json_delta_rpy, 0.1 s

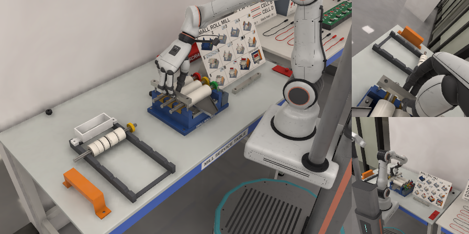R 510 132 965, 1 0 -100, 25 97 0, 14, tips 21 50 175, 33 86 177, 8 86 177, -14 60 80, -31 59 73. Base. Camera -81 1126 1762, 40 -67 -63, -86 -51 0

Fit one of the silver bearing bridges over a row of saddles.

{"arm": {"position": {"x": -0.5, "y": -0.5, "z": -0.8}, "rotation": {"roll": 0.0, "pitch": -0.5, "yaw": 0.0}, "grip": 0.00}}
